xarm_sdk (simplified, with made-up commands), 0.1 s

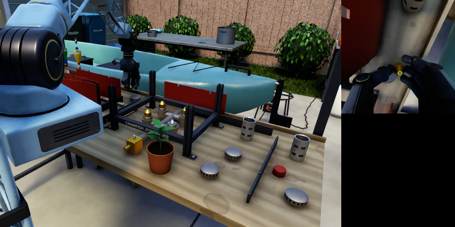R 718 525 69, 0 0 -100, 89 46 0, 24, tips 0 -22 174, 30 17 176, 0 25 179, -30 18 176. Base. Camera -96 -614 544, 65 63 -42, 71 -71 3
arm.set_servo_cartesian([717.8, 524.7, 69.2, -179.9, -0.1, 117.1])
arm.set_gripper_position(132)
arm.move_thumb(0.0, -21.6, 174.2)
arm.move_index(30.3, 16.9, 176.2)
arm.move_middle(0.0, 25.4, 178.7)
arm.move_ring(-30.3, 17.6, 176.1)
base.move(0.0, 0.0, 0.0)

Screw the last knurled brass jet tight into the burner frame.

arm.set_servo_cartesian([715.9, 515.2, 113.9, -179.9, -0.1, 120.7])
arm.set_gripper_position(49)
arm.move_thumb(0.0, -15.3, 171.8)
arm.move_index(30.3, 16.3, 176.2)
arm.move_middle(0.0, 13.4, 175.3)
arm.move_ring(-30.3, 17.5, 176.1)
base.move(-0.2, 0.0, 0.0)
